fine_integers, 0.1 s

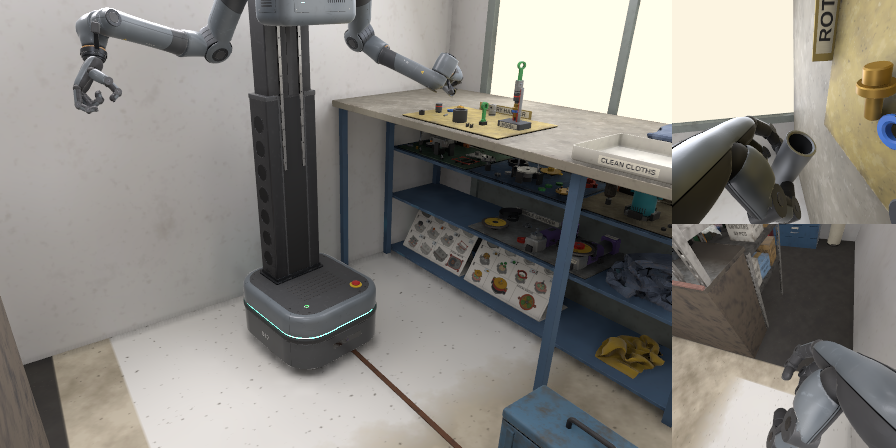R -12 -620 1003, 55 32 -77, -14 -88 -46, 22, tips 17 19 107, 26 73 109, 6 44 75, -13 40 66. L 101 628 940, -79 27 -54, -20 -96 -18, 16, tips 18 -23 108, 26 -67 110, 6 -45 63, -14 -43 56. Base. Camera 1405 -1008 1242, -71 58 -40, 64 77 -2
-1219,-62025,100329,-25953,3656,-7345,2212,1687,1949,10738,2634,7268,10863,560,4354,7509,-1311,4026,6642,10127,62760,94015,-25504,1397,13347,1585,1805,-2336,10805,2574,-6667,10966,560,-4475,6334,-1357,-4288,5617,0,0,0

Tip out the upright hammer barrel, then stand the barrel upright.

-1226,-62056,100320,-25957,3654,-7335,2268,1684,1848,10729,2609,7276,10858,560,4368,7542,-1330,4017,6637,10246,62696,94535,-25575,1451,13203,27,2199,-4602,9851,2378,-4302,9453,560,-4476,6325,-1341,-4244,5654,0,-8,0
